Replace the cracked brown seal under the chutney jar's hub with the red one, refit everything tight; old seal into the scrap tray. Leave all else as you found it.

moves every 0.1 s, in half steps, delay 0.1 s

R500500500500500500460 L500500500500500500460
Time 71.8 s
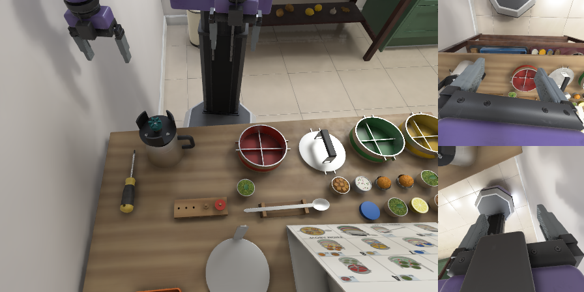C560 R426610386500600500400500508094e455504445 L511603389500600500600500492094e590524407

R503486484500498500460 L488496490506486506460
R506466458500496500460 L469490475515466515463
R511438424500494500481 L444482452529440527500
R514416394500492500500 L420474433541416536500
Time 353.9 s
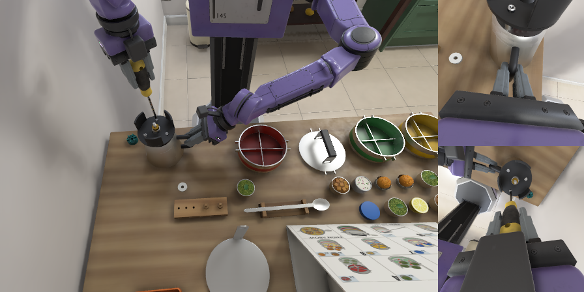C560 R457599353500600500429500429033e431532432 L477654346424564491489500599014e593601386

R500508498500384498500
R500512500500448500500
R500510502500532500500e508494502
R502506502500602500500e538472513
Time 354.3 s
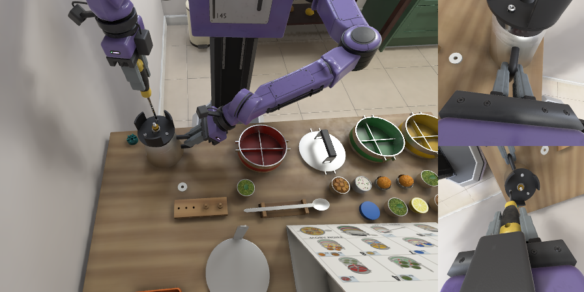C560 R456600352500600500490500400033e423538429 L477654346424564491489500599014e593601386

R502504502500644500500
R502504500500658500500
R502504500502664500500
R502504498502664500500e586464513
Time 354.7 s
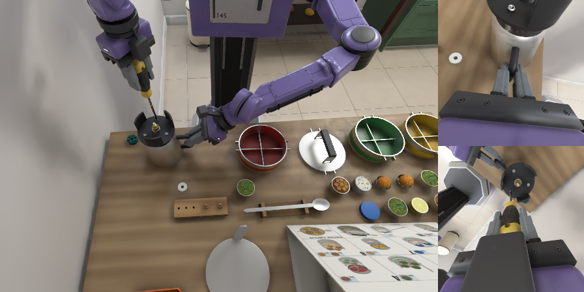C560 R457600353500600500434500425033e430532431 L477654346424564491489500599014e593601386

R500504498502666500500
R500504498500666500500
R498504498500666500500
R498504500500666500500
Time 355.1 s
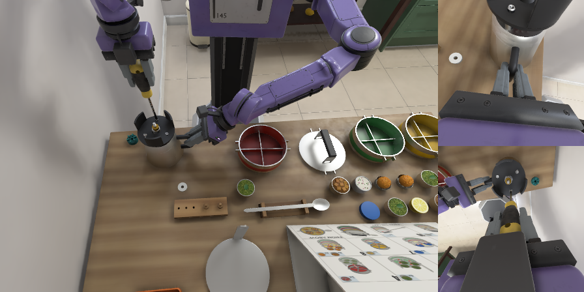C560 R457600353500600500400500505033e443527433 L477654346424564491489500599014e593601386

R498504500500664500500
R498504500500664502500
R498504500502664502500e584504497
R498500500502650502500
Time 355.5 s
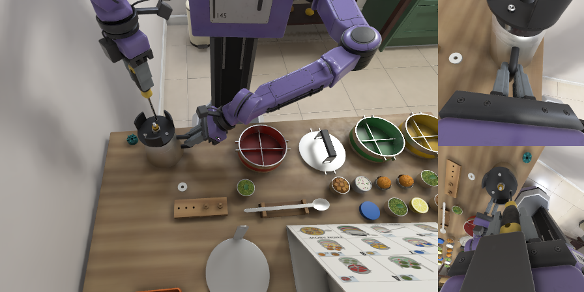C560 R457600353501600500441501581033e458525434 L477654346424564491489500599014e593601386

R498494500502620502500
R500490500502554502500
R500490502500470502500
R500494502500400502500
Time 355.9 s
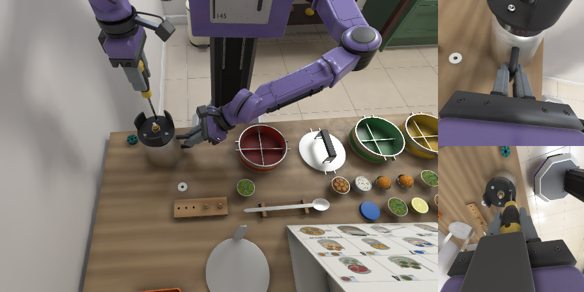C560 R457599353501600500507500600033e467526434 L477654346424564491489500599014e593601386

R500498500498358500500
R500498500500342500500
R502498500500338500500
R502498500500338500500
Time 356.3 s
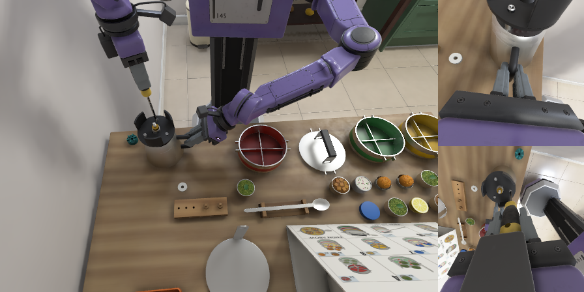C560 R457599353500600500446500584033e459525435 L477654346424564491489500599014e593601386

R502498500500338500500
R500498500498338500500e406518493
R500498500498338500500
R498498502498338500500
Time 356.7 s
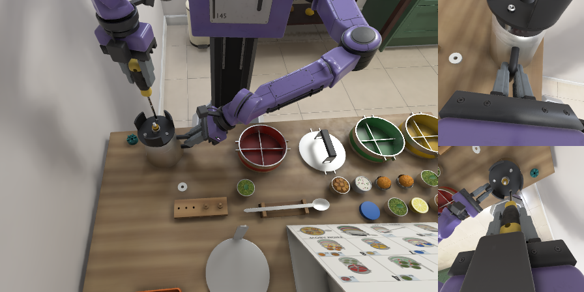C560 R457599353500600500401500511033e445527434 L477654346424564491489500599014e593601386

R498500500500338500500
R498500500500338500500e417542481
R498500498500338500500
R500498498500366500500
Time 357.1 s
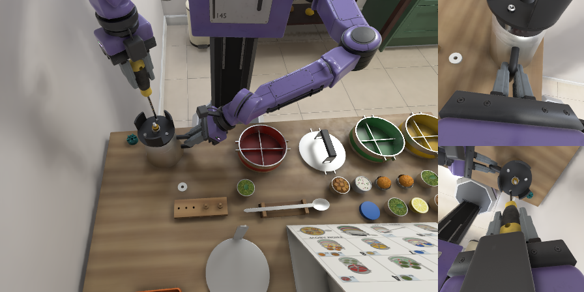C560 R457599353500600500430500429033e431532432 L477654346424564491489500599014e593601386

R500498498498412500500
hold
hold
hold
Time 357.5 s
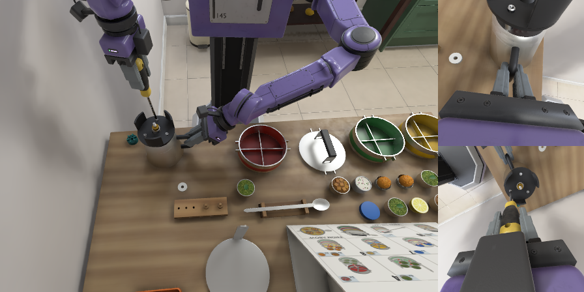C560 R456599352500600500482500402033e423537429 L477654346424564491489500599014e593601386

hold
R500508500500482500500
R500512502500474500500
R500514502502514500500
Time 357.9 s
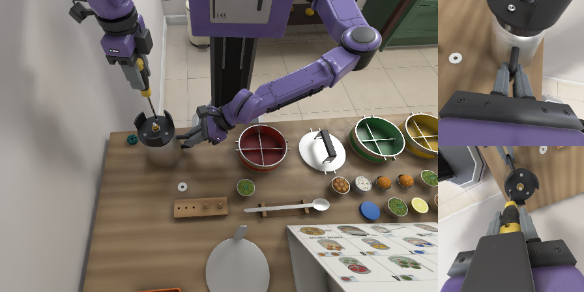C560 R457599352500600500487500401033e423537429 L477654346424564491489500599014e593601386

R500508502502576500500e526482509
R502504502500628500500e549464516
R502504502500652500500
R502504500500662500500
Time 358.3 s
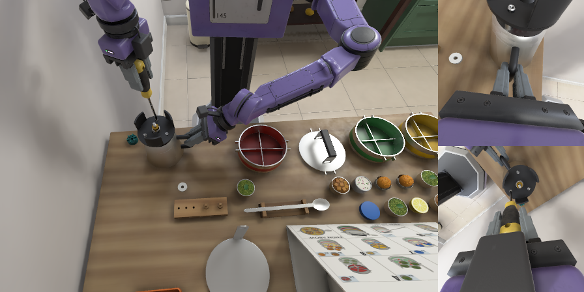C560 R457600353500600500452500412033e425535430 L477654346424564491489500599014e593601386

R502504498502664500500
R502504498502664500500e588468511
R500504498502664500500
R500504498500664500500
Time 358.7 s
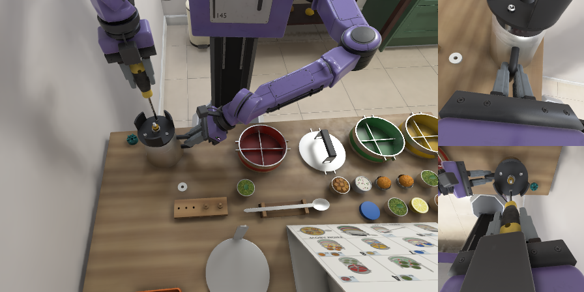C560 R457600353500600500402500482033e438528433 L477654346424564491489500599014e593601386

R498504498500664500500
R500504498500664500500
R500504498500664500500
R500504500500666502500
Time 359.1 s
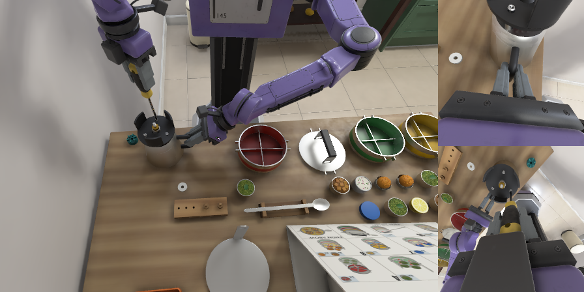C560 R457600353501600500425500566033e452526434 L477654346424564491489500599014e593601386

R500504500500660502500
R498498500500634502500
R498492500502592502500
R498490500502510502500
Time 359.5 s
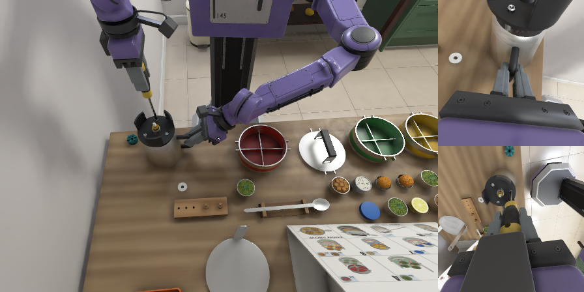C560 R457600353501600500498501600033e466526434 L477654346424564491489500599014e593601386

R498490500500432502500
R500496500500374502500
R502498500498348500500e418494505
R502498502500340500500
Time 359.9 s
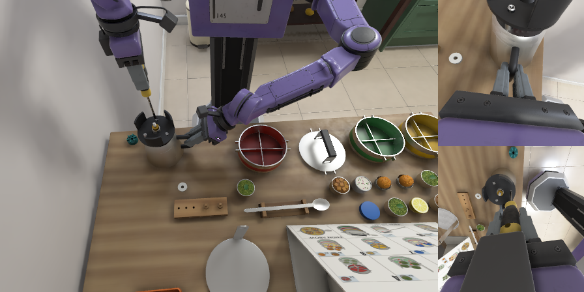C560 R457599353500600500466500594033e464526434 L477654346424564491489500599014e593601386

R502498502500338500500
R500498502500338500500
R500500502500338500500
R498500502500338500500
